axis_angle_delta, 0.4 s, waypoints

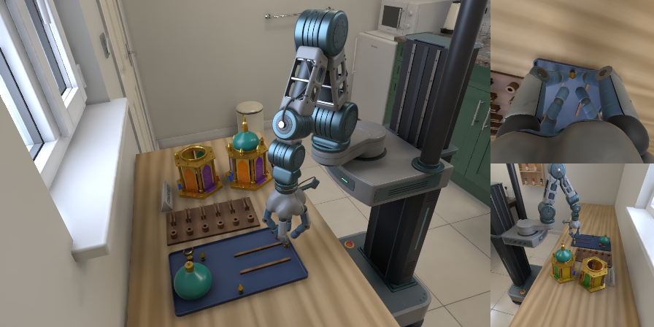R 409 180 66, 0 0 -100, 54 84 0, 26, tips 0 -22 158, 22 0 157, 0 22 158, -22 0 157. Base. Camera 665 800 730, -20 -82 -54, -96 28 -7

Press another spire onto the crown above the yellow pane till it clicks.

position: 0.0 0.0 -0.3; rotation: 0.95 -0.21 -0.23 0.1; gripper: 2.6; thumb: 0.0 0.0 0.0; index: 0.0 0.0 0.0; middle: 0.0 0.0 0.0; ring: -0.1 0.0 0.0
base: 0.0 0.0 0.0
